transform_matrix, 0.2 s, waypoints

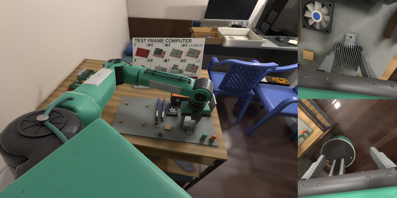R 442 -237 283, 0 0 -100, 0 -100 0, 110. L 507 124 38, 0 0 -100, 59 -81 0, 57. Base. Head 40 47. Camera 116 51 574, 52 44 -73, 64 -77 0
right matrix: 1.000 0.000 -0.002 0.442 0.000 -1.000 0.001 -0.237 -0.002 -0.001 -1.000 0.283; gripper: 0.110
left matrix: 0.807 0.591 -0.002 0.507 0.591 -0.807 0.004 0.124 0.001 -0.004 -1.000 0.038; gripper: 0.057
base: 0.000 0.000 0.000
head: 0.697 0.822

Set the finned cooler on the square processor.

right matrix: 1.000 0.000 -0.001 0.442 0.000 -1.000 0.000 -0.237 -0.001 0.000 -1.000 0.283
left matrix: 0.807 0.591 -0.003 0.507 0.591 -0.807 0.004 0.130 0.000 -0.005 -1.000 0.055; gripper: 0.047
